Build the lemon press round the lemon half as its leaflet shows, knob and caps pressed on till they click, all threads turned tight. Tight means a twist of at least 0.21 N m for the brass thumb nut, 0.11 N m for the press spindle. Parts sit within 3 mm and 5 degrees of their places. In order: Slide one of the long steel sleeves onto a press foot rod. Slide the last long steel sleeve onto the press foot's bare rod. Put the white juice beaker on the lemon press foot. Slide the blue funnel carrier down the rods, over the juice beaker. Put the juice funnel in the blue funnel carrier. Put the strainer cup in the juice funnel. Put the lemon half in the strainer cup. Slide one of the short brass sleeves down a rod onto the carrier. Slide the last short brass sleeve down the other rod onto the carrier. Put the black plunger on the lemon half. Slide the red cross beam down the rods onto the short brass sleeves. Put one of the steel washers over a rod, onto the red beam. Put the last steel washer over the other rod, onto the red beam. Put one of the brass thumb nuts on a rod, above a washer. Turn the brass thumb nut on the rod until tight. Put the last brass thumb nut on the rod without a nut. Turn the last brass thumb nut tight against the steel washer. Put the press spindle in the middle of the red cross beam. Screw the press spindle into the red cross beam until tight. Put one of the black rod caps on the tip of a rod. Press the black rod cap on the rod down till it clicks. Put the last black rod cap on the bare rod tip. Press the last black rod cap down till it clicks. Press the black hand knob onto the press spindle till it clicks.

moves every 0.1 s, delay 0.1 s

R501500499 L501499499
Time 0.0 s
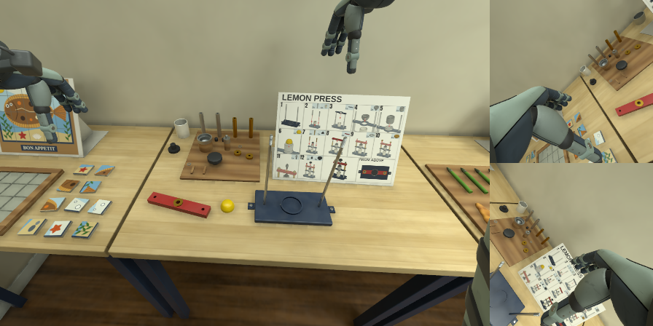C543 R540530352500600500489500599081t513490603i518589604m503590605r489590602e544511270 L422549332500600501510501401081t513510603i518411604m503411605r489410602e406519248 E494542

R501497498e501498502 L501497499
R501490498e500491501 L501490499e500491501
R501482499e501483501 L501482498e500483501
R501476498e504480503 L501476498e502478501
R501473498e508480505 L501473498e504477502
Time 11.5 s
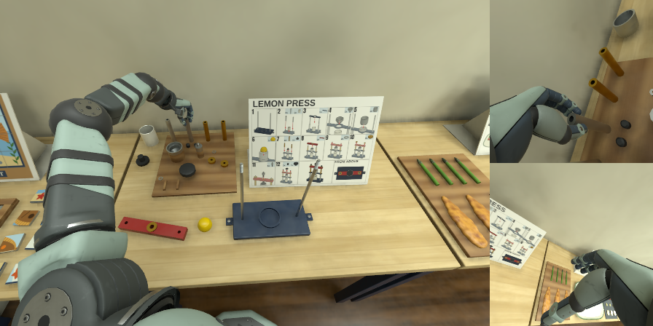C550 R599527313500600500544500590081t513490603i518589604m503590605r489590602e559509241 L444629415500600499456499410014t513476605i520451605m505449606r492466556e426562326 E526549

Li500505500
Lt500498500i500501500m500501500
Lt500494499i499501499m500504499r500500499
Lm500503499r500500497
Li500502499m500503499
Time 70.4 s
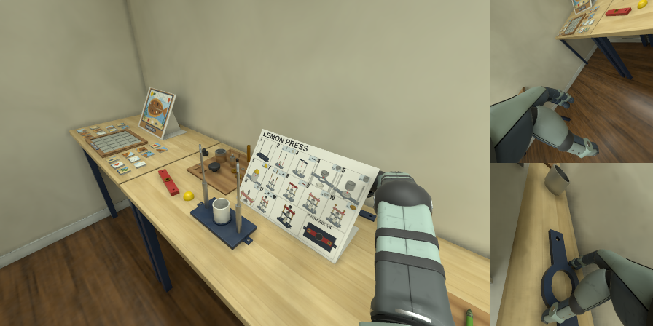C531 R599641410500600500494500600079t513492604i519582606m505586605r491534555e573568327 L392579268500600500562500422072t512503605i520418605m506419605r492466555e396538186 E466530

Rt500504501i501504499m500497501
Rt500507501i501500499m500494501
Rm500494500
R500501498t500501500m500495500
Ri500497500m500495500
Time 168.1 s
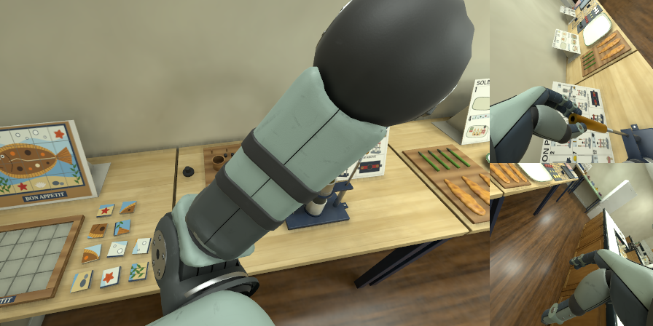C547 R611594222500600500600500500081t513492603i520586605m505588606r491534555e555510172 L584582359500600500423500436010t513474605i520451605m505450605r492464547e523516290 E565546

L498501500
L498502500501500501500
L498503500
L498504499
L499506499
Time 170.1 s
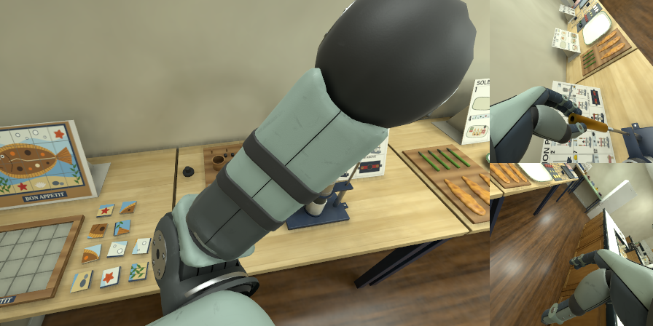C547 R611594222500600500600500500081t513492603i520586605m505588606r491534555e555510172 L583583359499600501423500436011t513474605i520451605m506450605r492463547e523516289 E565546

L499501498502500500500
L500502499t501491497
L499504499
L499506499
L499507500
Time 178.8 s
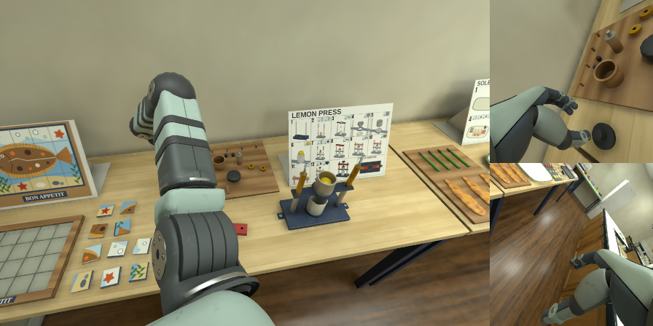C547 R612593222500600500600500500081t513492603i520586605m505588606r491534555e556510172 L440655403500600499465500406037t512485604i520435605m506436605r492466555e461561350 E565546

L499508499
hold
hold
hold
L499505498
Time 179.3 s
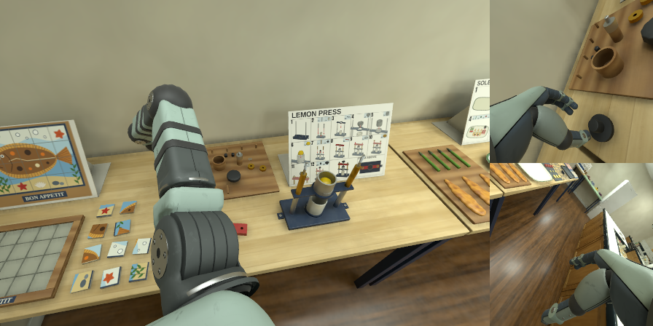C547 R612594222500600500600500500081t513492603i520586605m505588606r491534555e556510172 L439658404500600500465500406037t512485604i520435605m506436605r492466555e459562350 E565546

L500512497
L501518497501499500500
L501520498t500498500i500502500m500502500
L500518498i500501500m500501500
L499513498t501494499i500503499m500503499
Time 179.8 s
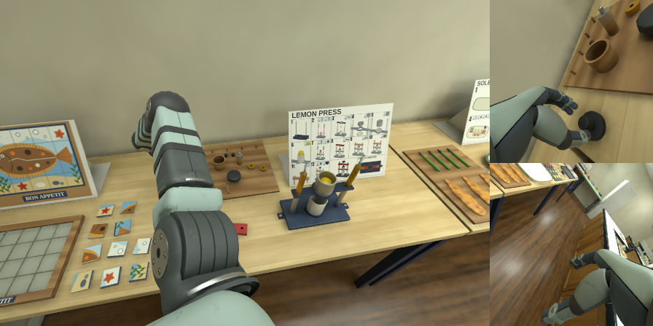C547 R612594222500600500600500500081t513492603i520586605m505588606r491534555e556510172 L440667403500600500466500406035t512484604i520436605m506437605r492466555e456568350 E565546

L499506498t500499500i500501500m500501500
Lt500499500
Lt500496500i500502500m500502500
Lt500498500i500502500
Lt500496500i500505500m500505500
Lt500497500
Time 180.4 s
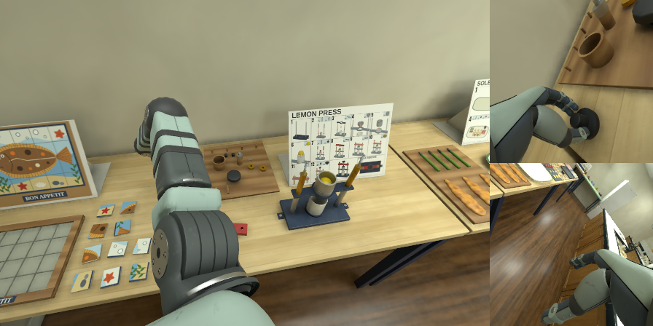C547 R612594222500600500600500500081t513492603i520586605m505588606r491534555e556510172 L440669403500600500466500406028t513480604i520439605m506439605r492466555e456569350 E565546

Lt500497500i500504500m500504500
Lt500497500i500505500m500505500
Lt500496500i500505500m500505500
L500499499i500505500m500505500
Lt500501500i500505500m499500500
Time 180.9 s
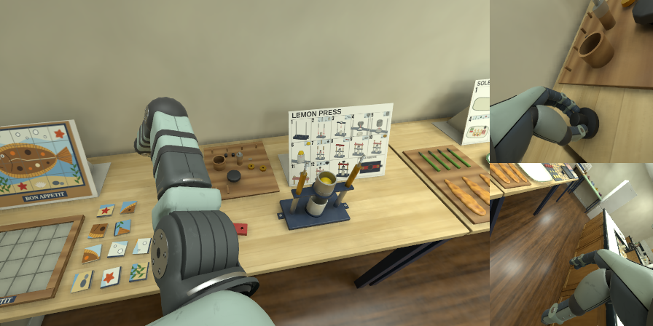C547 R612594222500600500600500500081t513492603i520586605m505588606r491534555e556510172 L440669403500600500466500406018t513476604i520446605m506446605r492466555e456569350 E565546

Lt500498500i500501500m500501500
Lt500493498i500502499m500503499r500500499
Lt501488497i499503499m500505498r500500497
Lt501491498i499502499m500504499
Li499504499m500505498
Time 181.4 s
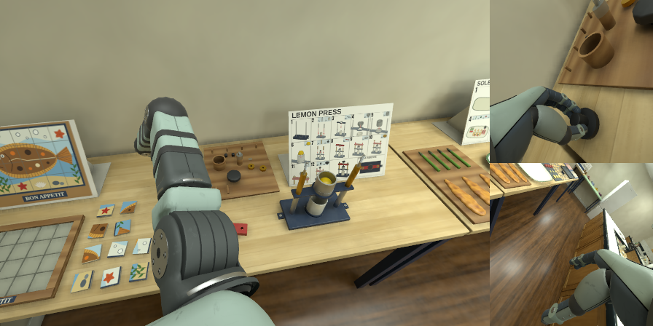C547 R612594222500600500600500500081t513492603i520586605m505588606r491534555e556510172 L440669403500600500466500406016t513475604i520447605m505447605r492466553e456569350 E565546

Lr500500498
Lr500500498
Lt500491498r500500498
Lr500500498
Lr500500498
hold
L500495499t501490497r500499498
L500489499m499505498
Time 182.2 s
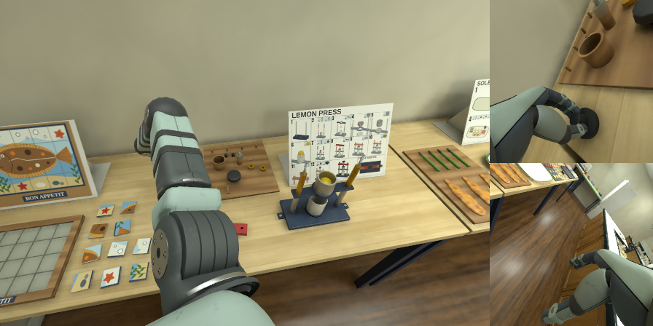C547 R612594222500600500600500500081t513492603i520586605m505588606r491534555e556510172 L440669403500600500466500406016t513475605i520447605m506447605r492466549e456569350 E565546

L509482497500501500500i500505498
L524476494500502500500m499506498r500499499
L535472492500503500500m500506498
L540470491500503500500
L542471491500503500500t501489497i499505499r500499500
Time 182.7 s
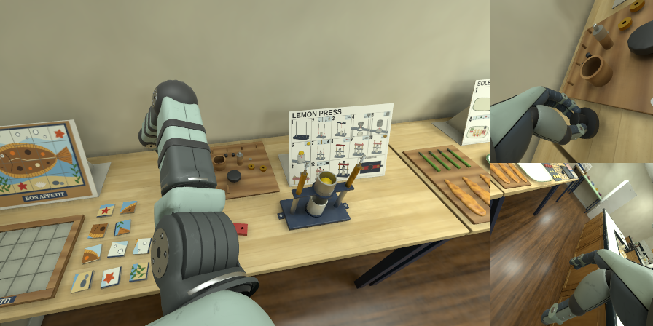C547 R612594222500600500600500500081t513492603i520586605m505588606r491534555e556510172 L452657401500600501463500407015t513475604i520448605m505447605r492465547e468554350 E565546

L542471491500504499500
L541471491500504499500
L541471491500503500500e528469486
L542471490499503500500
L543472489499504499500
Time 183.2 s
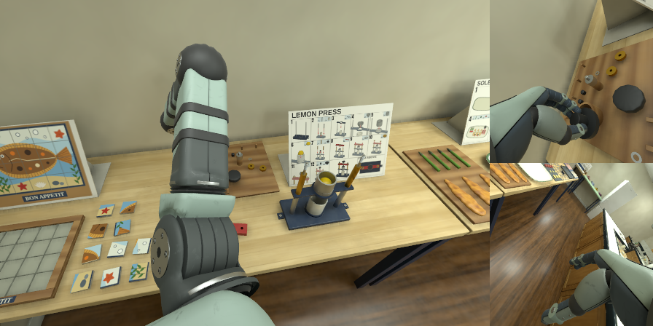C547 R612594222501600500600499500081t513492603i520586605m505588606r491534555e556510172 L477640396500600500456500410015t513475604i520448605m505447605r492464547e484537343 E565546

L543474488500505500500
L544475487500505500500
L544477486500505499500
L544479485500505499500
L544480483500505500500
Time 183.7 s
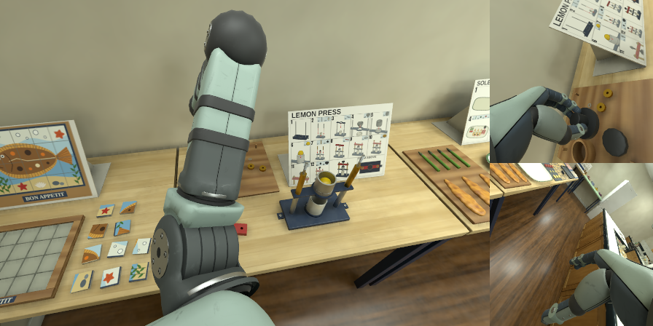C547 R612594222500600500600500500081t513492603i520586605m505588606r491534555e556510172 L499628390500600500449501414015t513475604i520448605m505447605r492464547e500526331 E565546

L545482482500506500500
L546483481500507500500
L545485481500506500500
L545486480499506499500
L545486478499507499500
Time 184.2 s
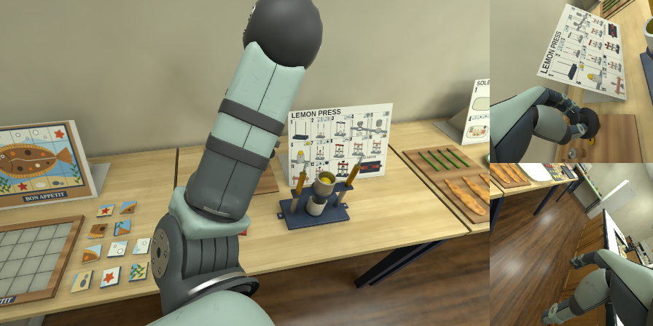C547 R611594222500600500600500500081t513492603i520586605m505588606r491534555e555510172 L525619380500600500439500421015t513475604i520448605m505447605r492464547e513520316 E565546

L545487477500507500500
L544490474500507500500
L543493471500507499500
L541496469500507499500
L538498470500507500500
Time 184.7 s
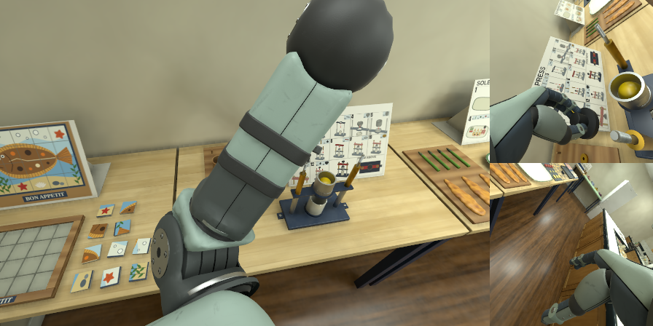C547 R611594222500600500600500500081t513492603i520586605m505588606r491534555e555510172 L549614366500600500429500429015t513475604i520448605m505447605r492464547e523519301 E565546

L534500472500507500500
L524503479500505500500e514507483
L512509489
L503509496500501499500
L499504500
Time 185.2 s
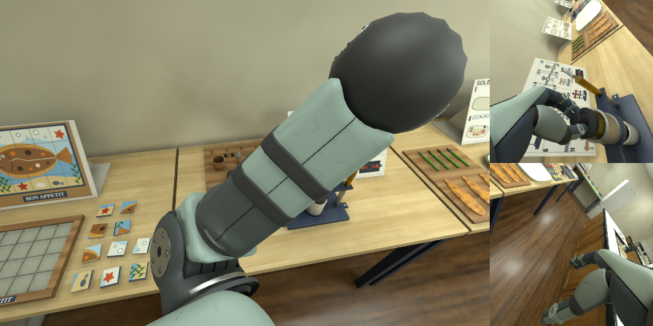C547 R611594222500600500600500500081t513492603i520586605m505588606r491534555e555510172 L563617356500600500423500436015t513475604i520448605m505447605r492464547e529522294 E565546

hold
hold
hold
L498501499501500501500
L498503499
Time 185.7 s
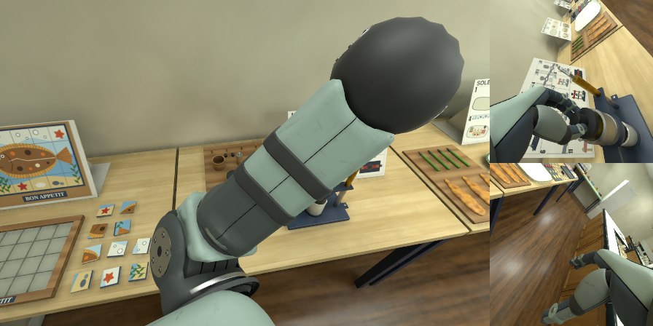C547 R611594222500600500600500500081t513492603i520586605m505588606r491534555e555510172 L563618356500600500423500436015t513475604i520448605m505447605r492464547e529522294 E565546

L498504499501500501500
L499504499
L499505499
L499506500
L499508500
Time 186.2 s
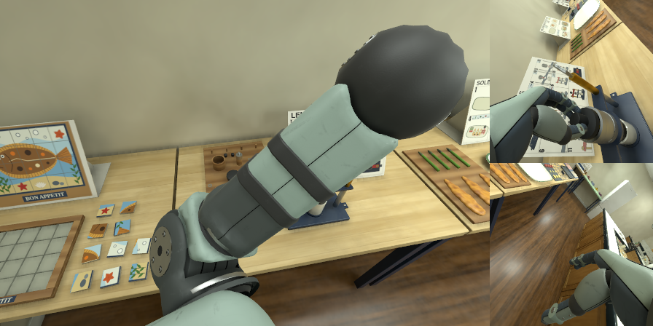C547 R611594222500600500600500500081t513492603i520586605m505588606r491534555e555510172 L562621356499600501423500436015t513475604i520448605m505447605r492464547e531524295 E565546

L499507500
L499503500
hold
hold
Lt501491498i499504499m500504499
L499500499t500497500i500501500m500501500
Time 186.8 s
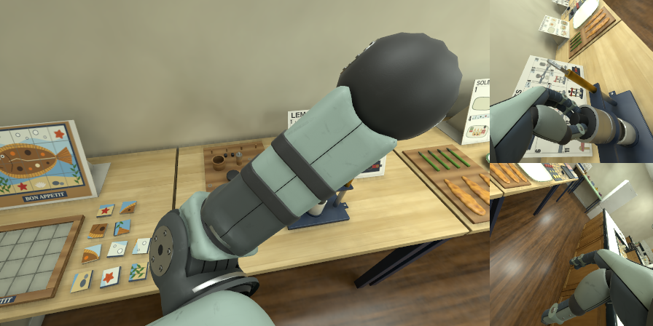C547 R611594222500600500600500500081t513492603i520586605m505588606r491534555e555510172 L562623356499600501423500436015t513475604i520448605m505447605r492464547e532525296 E565546

Lt500501500i500499500m500499500
hold
Lt500501500i500499500
Li500499500m500499500
Lt500503500i500497500m500497500
Lt500507500i500493500m500492500r500501502
Lt500508500i500491500m500492500r500501504
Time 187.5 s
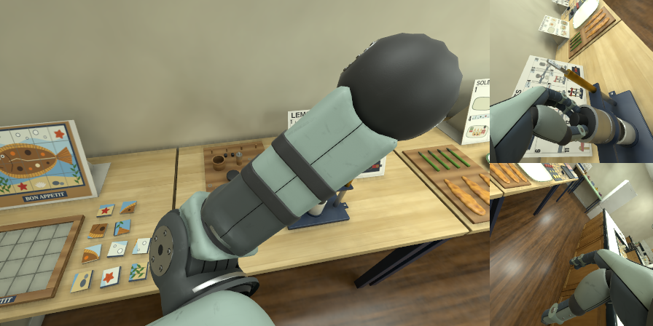C547 R611594222500600500600500500081t513492603i520586605m505588606r491534555e555510172 L563623355499600501423500436024t513479605i520444605m505443606r492464547e532525296 E565546

Lt500505500r500501504
Lr500501505
Lr500501504
L499498499r500501504
L499492499
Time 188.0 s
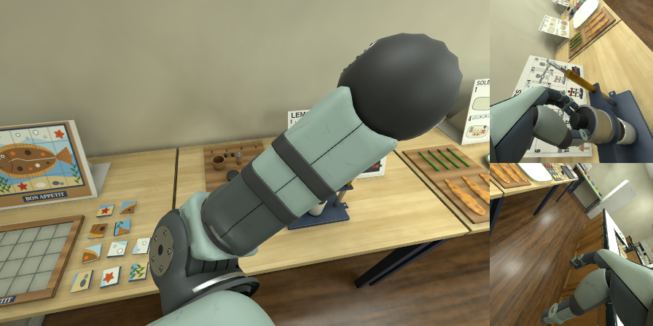C547 R611594222500600500600500500081t513492603i520586605m505588606r491534555e555510172 L563623355499600501423500436035t513485605i520437605m505437606r492466554e532525296 E565546

L497485502t500501500m500499500
L491483513500505500500t500504500i500496500m500496500
L485486525500511500500t500508500i500492500m500492500
L479493533500514500500t500509500i500491500m500492500
L475501534500517500500
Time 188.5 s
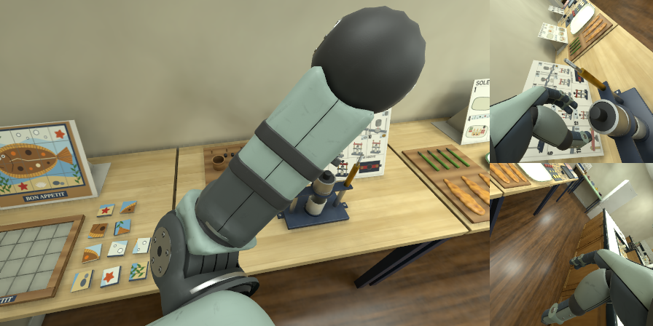C547 R611594222500600500600500500081t513492603i520586605m505588606r491534555e555510172 L557616365499600502415500447048t513491605i520430606m505430606r492466555e523522307 E565546

L474505525500518500500
L475507512500518500500
L476508501500518500500
L475509495500518500500
L475510491500518500500
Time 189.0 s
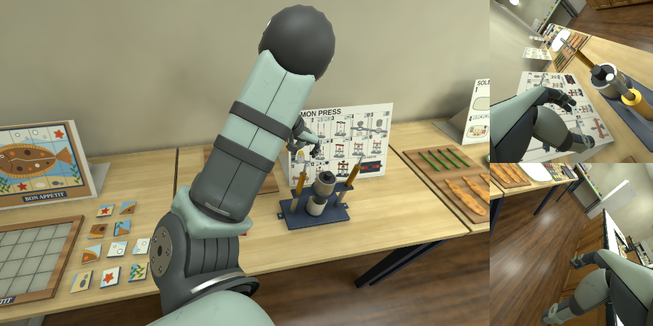C547 R611594222500600500600500500081t513492603i520586605m505588606r491534555e555510172 L544621371500600502402500480054t513494605i520427605m505428606r492466555e513525324 E565546

L475511490500518500500
L475512490499517501500
L475512489499518501500
L475511489500518500500
L476511489500518500500
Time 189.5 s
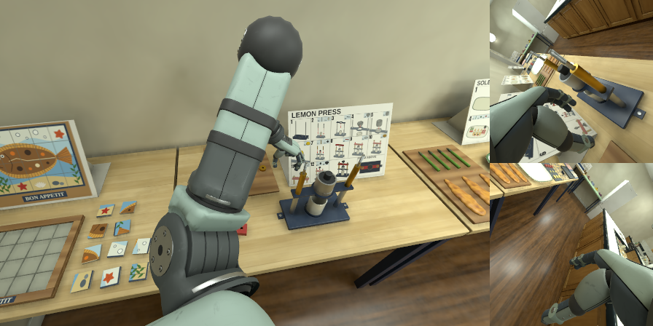C547 R611594222500600500600500500081t513492603i520586605m505588606r491534555e555510172 L530628366500600501401500514054t513494605i520427605m505428606r492466555e506530332 E565546

L475511489500518500500
L475511490500518500500
L475511490500518501500e491510511
L475511489499517501500e490508510
L475511489499517500500e493510510
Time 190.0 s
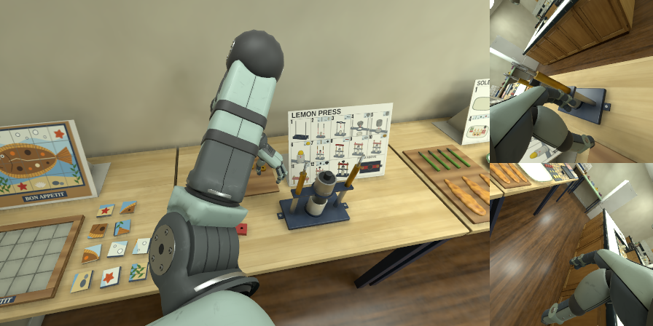C547 R611594222500600500600500500081t513492603i520586605m505588606r491534555e556510172 L517634361500600501412499547054t513494605i520427605m505428606r492466555e502536339 E565546

L475511489500518500500e497512509
L476511489500518500500e494509507
L476511489500518501500e494508506
L475511489500518501500
L475511489500518500500
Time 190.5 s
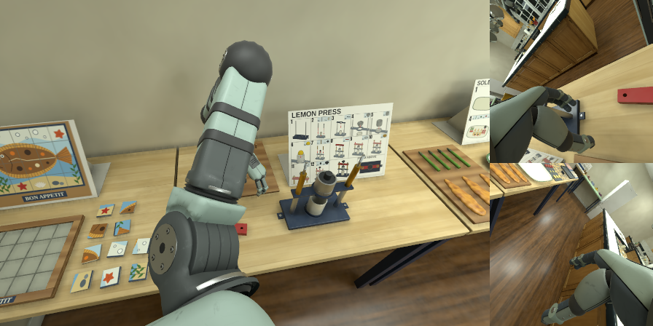C547 R611593222500600500600500500081t513492603i520586605m505588606r491534555e556510172 L502642355500600501436499577054t513494605i520427605m505428606r492466555e500541343 E565546

L476511490500518500500
L475511490500518501500
L476511488499518501500
L476511487499518500500
L477511485500518500500
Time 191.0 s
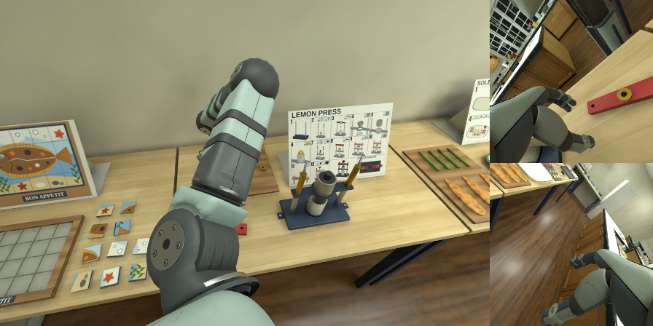C547 R611593222500600500600500500081t513492603i520586605m505588606r491534555e555510172 L488648349500600500466500594054t513494605i520427605m505428606r492466555e505550345 E565546

L478511483500518500500
L480511481500518500500
L481511480500518501500
L481513479500517501500
L483515480500516500500e521527495
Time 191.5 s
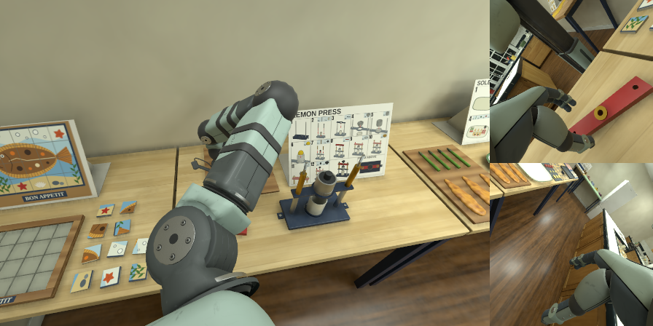C547 R611593222500600500600500500081t513492603i520586605m505588606r491534555e555510172 L479655340500600500496500600054t513494605i520427605m505428606r492466555e516560344 E565546

L489516488500510500500e513523498
L496515495e504514501
L499509498e500507501
hold
hold
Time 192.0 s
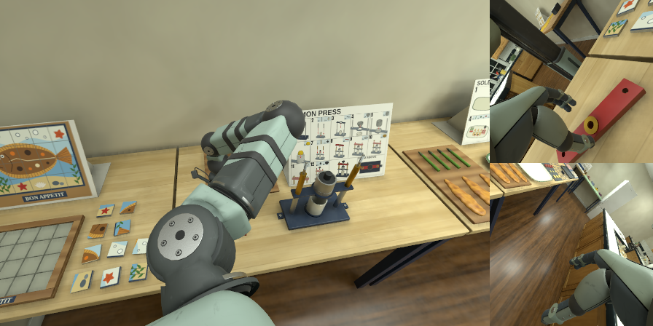C547 R611593222501600500600499500081t513492603i520586605m505588606r491534555e555510172 L476661337500600500505500600054t513494605i520427605m505428606r492466555e519568343 E565546

hold
hold
hold
L500506499500501500500
L500513499t500499500i500501500m500502500
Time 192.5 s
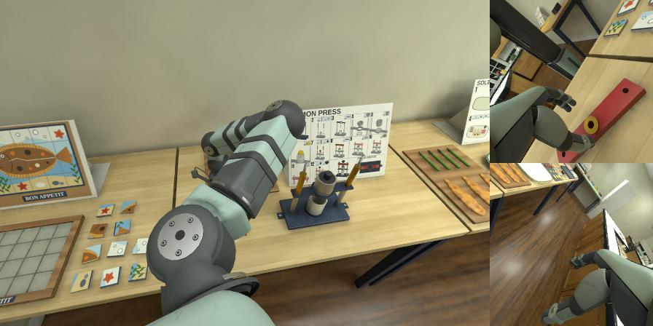C547 R611593222500600500600500500081t513492603i520586605m505588606r491534555e555510172 L476663337500600500506500600054t513494605i520427605m505428606r492466555e519569344 E565546

L499518498t500496500i500505500m500504500
L500520498
L500519498t500496500
L499514499t500497500i499501500m500502500
L499507499t500493499i499503500m500505499r500500499
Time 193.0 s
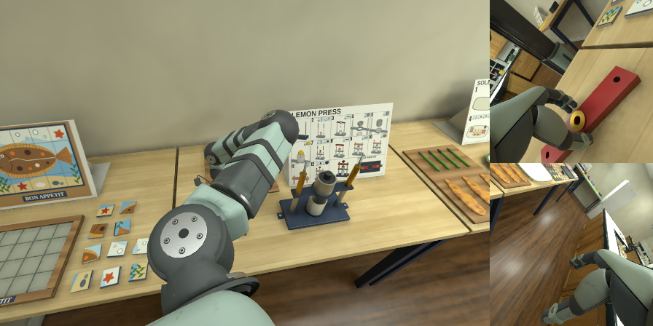C547 R611593222500600500600500500081t513492603i520586605m505588606r491534555e555510172 L476672337500600500506500600046t513490605i520432605m505432606r492466555e517575345 E565546

Lt500499500i500501500m500501500r500500501
hold
Lt500499500i500502500m500501500r500500501
Lt500496500i500505500m500505500
hold
Lt500495500i500505500m500505500
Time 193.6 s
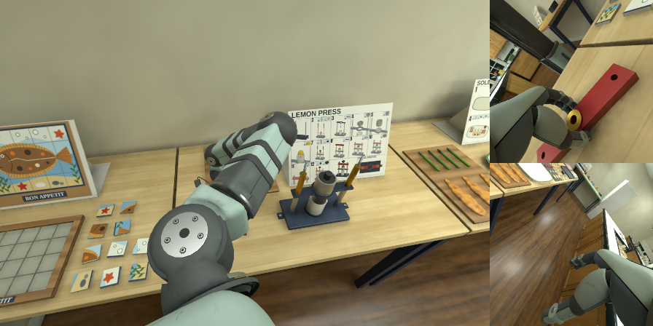C547 R611593222500600500600500500081t513492603i520586605m505588606r491534555e555510172 L476673337500600500506500600035t513486605i520437606m505438605r492466556e517576345 E565546

Lt500501500i500506500m500505500
Li500506500m500505500
Lt500497499i500501499m500501499
Lt501490499i500502499m500502499r500500498
Lt501484497i499503499m500503498
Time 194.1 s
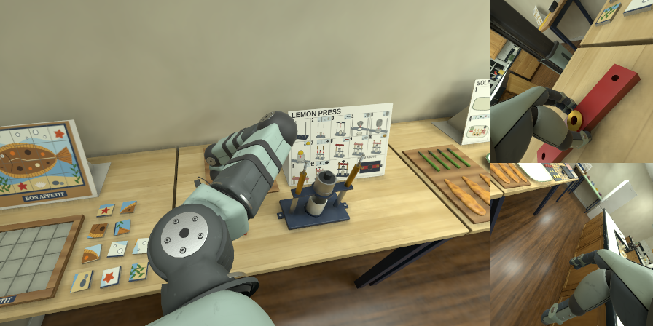C547 R611593222500600500600500500081t513492603i520586605m505588606r491534555e555510172 L476673337500600500506500600033t513486604i520440605m505440605r492466556e517576346 E565546

Lt501484497i499505499m500505498r500500497
Li499506499m500506498
Lt501487498i499507499m500507498r500500498
Lr500500498
Lr500500498
hold
L500498499t501486497r500500498
L500492499
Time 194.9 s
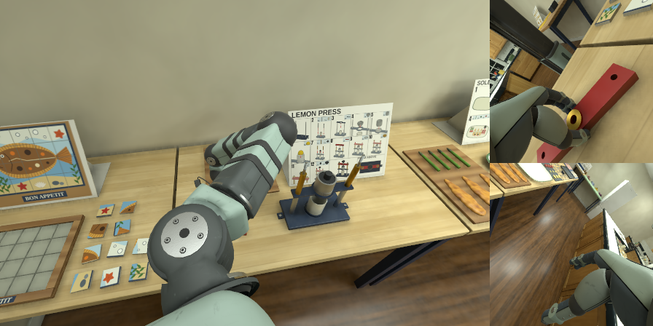C547 R611593222500600500600500500081t513492603i520586605m505588606r491534555e555510172 L476673337500600500506500600032t513484604i520440606m506440605r492466551e517576345 E565546

L501484499
L508472501r500499498
L516460502
L520454503500499500500
L521453504
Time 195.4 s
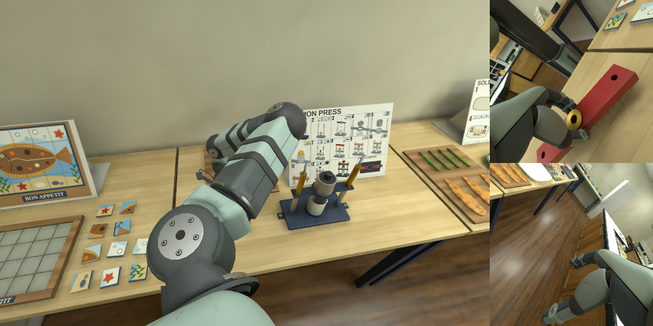C547 R612593222501600500600499500081t513492603i520586605m505588606r491534555e556510171 L481659338500600500506500600031t513484604i520440606m506440605r492465548e522562340 E565546

L522453504500499500500r500499499
L522454504e501458481
L521453504500499499500e494454480
L521453504e490457480
L522453504500499500500e484458480
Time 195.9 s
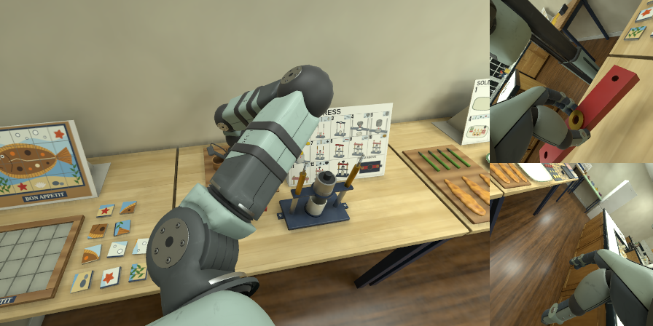C547 R611594222500600500600500500081t513492603i520586605m505588606r491534555e555510172 L493633341500600500504500600031t513484604i520440606m506440605r492464547e522539329 E565546

L522453504500499500500e476458480
L522453504500499500500e471462483
L522453504500499500500e462465486
L522453504500498500500e454470491
L523455505e450480498
